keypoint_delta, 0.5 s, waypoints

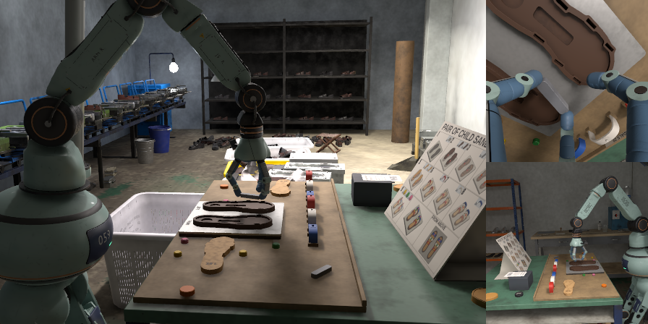R 24 351 1272, 3 100 3, 100 -3 6, 59, tips 0 -40 145, 30 17 145, -33 19 145. Base. Camera 1299, 0 21 98, 100 1 0

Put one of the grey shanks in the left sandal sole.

R456517562516500486476501526t500504500i500500500m503496499
